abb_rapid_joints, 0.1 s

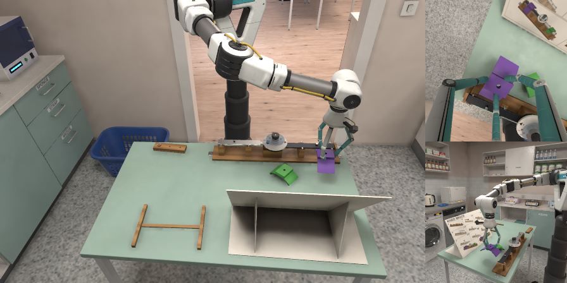R joints 81 1 -102 62 -93 75 2, 535 138 111, 0 0 -100, -50 -87 0, 43, tips 0 -27 198, 25 14 199, -24 14 199. Torso joints 500. Base. Camera 1171 -495 877, -74 22 -64, 34 94 -7
MoveAbsJ [80.6,1.1,-102.3,61.6,-93.0,74.7,1.7], vmax, fine, tool0;
g_MoveTo 42.7;
Set_thumb [0.0,-26.6,198.1];
Set_index [24.9,14.1,199.1];
Set_middle [-24.1,14.2,199.2];
Set_torso [500.2];
Set_base [0.0,0.0,0.0];

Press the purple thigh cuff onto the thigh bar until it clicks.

MoveAbsJ [82.4,0.3,-102.4,71.2,-93.4,76.7,9.3], vmax, fine, tool0;
g_MoveTo 27.8;
Set_thumb [0.0,-9.0,193.4];
Set_index [-1.2,-0.3,190.3];
Set_middle [2.7,-0.2,189.2];
